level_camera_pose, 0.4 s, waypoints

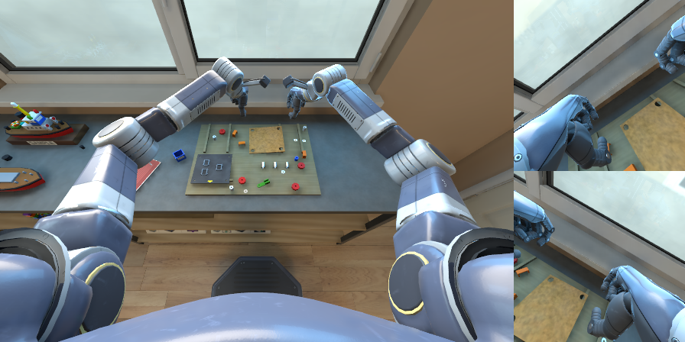R 129 480 584, -22 97 -1, -7 0 100, 20, tips 17 23 107, 17 71 107, 6 44 74, -10 40 66, -22 39 60. L -49 477 595, 6 100 0, -3 1 -100, 21, tips 16 -22 107, 17 -72 108, 6 -43 74, -10 -40 66, -21 -39 60. Base. Head 0 57. Camera 629, 0 84 54, 100 0 0
R532620396478597499493500600020t500500500i500500500m500500500r500500500l500500500 L488619399506600500497501400021t500500500i500500500m500500500r500500500l500500500 B500500500 E500500

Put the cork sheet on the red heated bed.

R532640396473596501500499600020m500500499 L487641399508600502503502400021m500500501l500501499
